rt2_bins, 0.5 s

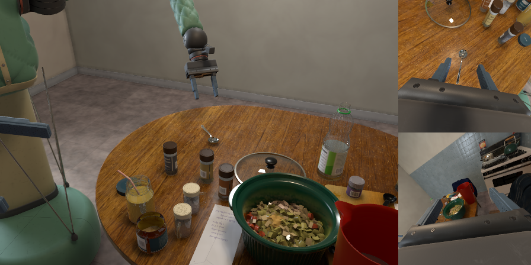R 932 -41 405, 66 74 -8, 72 -66 -22, 110. L 480 613 156, 60 -22 -77, -34 -94 1, 61. Camera 1339 -67 652, -69 52 -51, 60 80 -1

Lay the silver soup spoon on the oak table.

1 128 128 128 128 128 128 0 128 128 128 128 128 128 114
